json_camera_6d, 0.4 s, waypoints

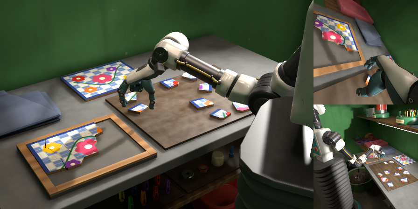R -58 -3 1371, -1 86 51, -97 -12 20, 70, tips 15 4 125, 24 89 125, 6 89 125, -10 40 66, -21 39 59. Base. Camera 1599, -1 -87 -49
{"arm": {"position": [-0.058, -0.003, 1.371], "rotation": [-0.234, 0.490, -0.839, -0.972, -0.124, 0.199], "gripper": 0.070, "thumb": [0.015, 0.004, 0.125], "index": [0.024, 0.089, 0.125], "middle": [0.006, 0.089, 0.125], "ring": [-0.010, 0.040, 0.066], "little": [-0.021, 0.039, 0.059]}, "base": [0.000, 0.000, 0.000]}

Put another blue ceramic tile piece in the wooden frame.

{"arm": {"position": [0.042, -0.028, 1.414], "rotation": [0.201, 0.484, -0.852, -0.980, 0.098, -0.175], "gripper": 0.070, "thumb": [0.015, 0.004, 0.125], "index": [0.024, 0.090, 0.125], "middle": [0.006, 0.089, 0.125], "ring": [-0.010, 0.040, 0.066], "little": [-0.021, 0.039, 0.059]}, "base": [0.000, 0.001, 0.000]}
